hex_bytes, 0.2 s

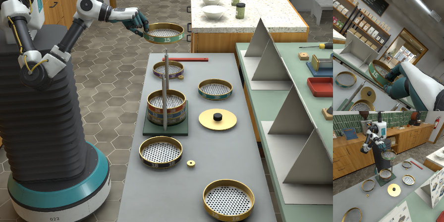R -99 522 1375, 56 83 0, 83 -56 -1, 1, tips 15 38 124, 24 54 125, 7 53 125, -10 43 56, -22 41 51. Base. Camera 878, -1 54 84, 100 2 0

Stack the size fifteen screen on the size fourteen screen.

6AA6F89437F6734918FFF800800800800800800800800800800800800800800800800800800
